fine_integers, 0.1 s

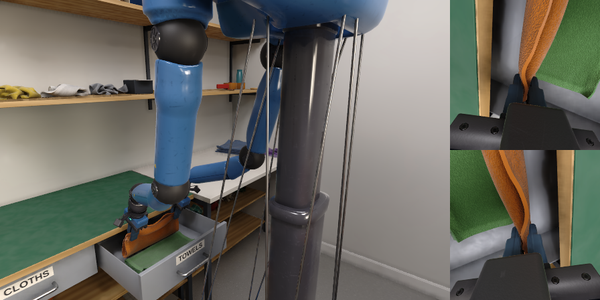R 521 -122 770, 36 0 -93, 93 -1 36, 12. L 523 102 769, 36 0 -93, -93 1 -36, 11. Base. Camera -369 630 1383, 60 -76 -25, -78 -62 1
52147,-12152,76980,20269,20067,3772,1216,52347,10214,76924,-20120,20250,-3781,1138,0,0,0

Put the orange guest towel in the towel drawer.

50457,-12107,75453,20306,20101,3706,659,50659,10258,75498,-20176,20304,-3707,618,-5,-13,1
